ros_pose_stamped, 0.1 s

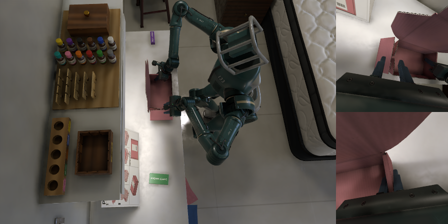R 470 -113 27, 50 -2 -87, -2 -100 1, 9. L 421 150 142, 51 -21 -84, -5 -98 21, 35. Base. Camera 459 689 1514, -3 -35 -93, -100 6 1
right_pose: {position: {x: 0.4696, y: -0.1134, z: 0.0267}, orientation: {x: 0.966, y: -0.010, z: 0.257, w: 0.007}}
right_gripper: {position: 0.0088}
left_pose: {position: {x: 0.4207, y: 0.1496, z: 0.1420}, orientation: {x: 0.958, y: 0.003, z: 0.265, w: 0.110}}
left_gripper: {position: 0.0354}
base: {forward: 0.0000, left: 0.0000, turn_left: 0.000}

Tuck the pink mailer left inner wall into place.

right_pose: {position: {x: 0.4690, y: -0.1133, z: 0.0207}, orientation: {x: 0.967, y: -0.008, z: 0.253, w: 0.007}}
right_gripper: {position: 0.0000}
left_pose: {position: {x: 0.4376, y: 0.1787, z: 0.1413}, orientation: {x: 0.962, y: 0.009, z: 0.190, w: 0.197}}
left_gripper: {position: 0.0434}
base: {forward: 0.0000, left: -0.0001, turn_left: 0.000}
